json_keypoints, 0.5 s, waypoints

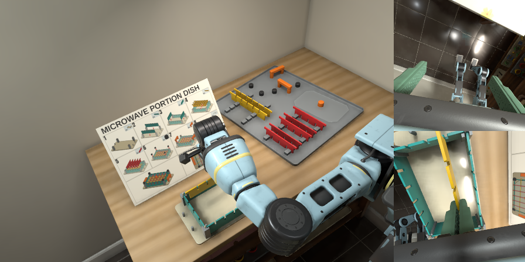R 348 -574 110, 0 0 -100, -17 -99 0, 3. L 387 193 247, 0 0 -100, 0 -100 0, 110. Base. Camera 695 -98 905, -39 -60 -70, -76 64 -13
{"right": {"points": [348.3, -573.9, 230.2, 349.7, -562.1, 110.2, 345.8, -585.1, 110.2]}, "left": {"points": [387.0, 193.1, 367.4, 386.9, 127.9, 247.6, 386.9, 257.9, 247.3]}, "base": [0.0, 0.0, 0.000]}

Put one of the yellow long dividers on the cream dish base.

{"right": {"points": [352.2, -576.1, 221.1, 354.1, -566.0, 101.1, 350.7, -586.2, 101.1]}, "left": {"points": [386.8, 193.2, 367.5, 386.7, 127.9, 247.6, 386.7, 257.9, 247.4]}, "base": [0.2, 0.0, 0.000]}
